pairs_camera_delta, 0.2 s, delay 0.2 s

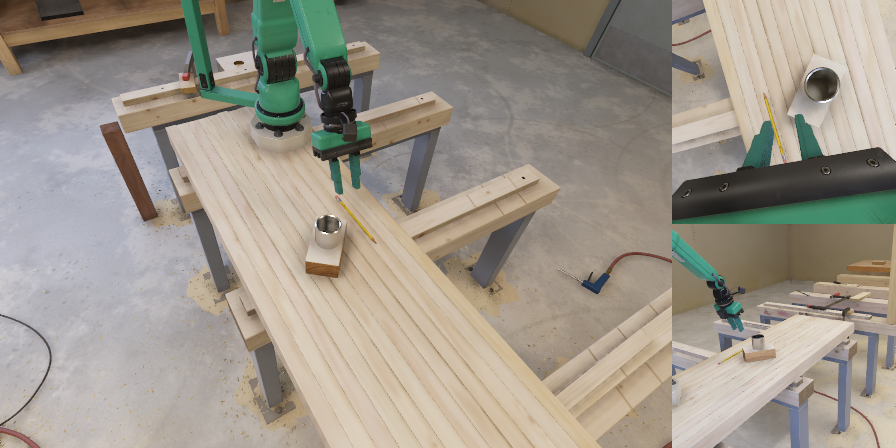R 24 -81 834, 13 87 47, -89 31 -33, 30. Camera 1333, 4 -66 -75

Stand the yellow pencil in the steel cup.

position x=+14 y=+14 z=+83 rotation rx=-8.2 ry=+0.3 rz=-7.4
